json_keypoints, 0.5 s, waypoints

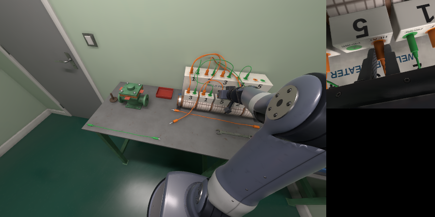R 599 -74 1009, 76 14 -63, -17 98 0, 15. Base. Head 12 48. Camera 18 169 1453, 65 14 -74, 21 -98 0
{"arm": {"points": [507.5, -90.1, 1085.4, 601.9, -91.3, 1009.3, 595.7, -56.4, 1009.3]}, "base": [0.0, 0.0, 0.000], "head": [0.209, 0.838]}

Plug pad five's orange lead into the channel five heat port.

{"arm": {"points": [473.4, -86.1, 1116.8, 565.1, -97.1, 1036.5, 558.4, -49.2, 1036.9]}, "base": [0.0, 0.1, 0.001]}
